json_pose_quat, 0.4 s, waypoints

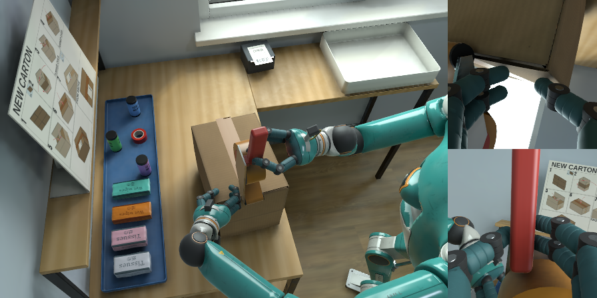R 553 152 435, 76 62 21, 58 -79 22, 16, tips 0 -17 145, 12 17 146, -12 15 146. L 628 176 251, 8 -87 -48, 96 20 -21, 26, tips 0 21 145, 12 -21 146, -12 -23 147. Base. Camera 437 638 1144, 22 -54 -81, -94 -35 -2
{"right": {"position": [0.553, 0.152, 0.435], "rotation": [0.174, -0.565, -0.277, -0.758], "gripper": 0.016, "thumb": [0.000, -0.017, 0.145], "index": [0.012, 0.017, 0.146], "middle": [-0.012, 0.015, 0.146]}, "left": {"position": [0.628, 0.176, 0.251], "rotation": [0.332, 0.500, 0.699, -0.388], "gripper": 0.026, "thumb": [0.000, 0.021, 0.145], "index": [0.012, -0.021, 0.146], "middle": [-0.012, -0.023, 0.147]}, "base": [0.000, 0.000, 0.000]}

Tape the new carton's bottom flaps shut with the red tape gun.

{"right": {"position": [0.522, 0.197, 0.421], "rotation": [0.079, -0.512, -0.386, -0.764], "gripper": 0.001, "thumb": [0.000, 0.010, 0.132], "index": [0.012, -0.007, 0.136], "middle": [-0.012, -0.001, 0.139]}, "left": {"position": [0.628, 0.175, 0.239], "rotation": [0.326, 0.500, 0.705, -0.383], "gripper": 0.041, "thumb": [0.000, 0.032, 0.147], "index": [0.012, -0.028, 0.148]}, "base": [0.000, 0.000, -0.001]}
